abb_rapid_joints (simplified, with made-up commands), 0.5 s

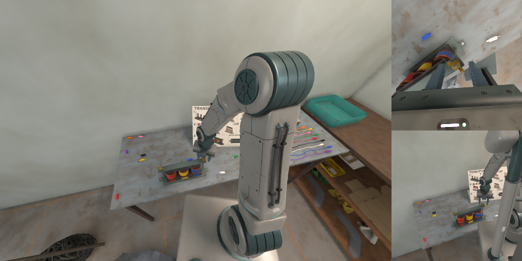R joints -16 21 11 136 -11 23 47, 369 150 164, 0 0 -100, -19 -98 0, 48. Torso joints 602. Base. Head 6 49. Camera 2 158 811, 66 7 -75, 10 -99 0
MoveAbsJ [-15.6,21.2,11.5,136.0,-10.5,23.5,47.2], v10, fine, tool0;
g_MoveTo 48.0;
Set_torso [602.3];
Set_base [0.0,0.0,0.0];
Set_head [5.8,48.7];

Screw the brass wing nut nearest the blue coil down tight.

MoveAbsJ [-11.0,23.5,16.9,135.9,-17.8,22.3,30.2], v50, fine, tool0;
Set_head [5.9,48.7];
